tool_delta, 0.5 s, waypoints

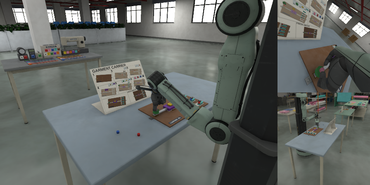R 107 478 870, 1 100 4, 32 -4 95, 14, tips 22 33 129, 23 79 131, 8 52 88, -13 48 79. Base. Camera 1387, 0 40 92, 100 0 0

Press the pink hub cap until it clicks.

R493482504500500500499t500500500i500500500m500500501r500500501 B500500500
